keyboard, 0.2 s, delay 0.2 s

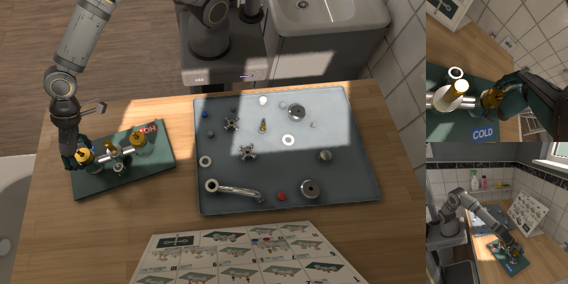R -372 672 270, 0 100 2, -26 2 -96, 45, tips 13 10 104, 20 68 105, 5 68 106. Base. Camera 1600, -3 91 41, 100 3 0

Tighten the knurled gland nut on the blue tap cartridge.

> w1 q5 x11 thumb 0 -3 0 index 0 -4 0 middle 0 -5 0
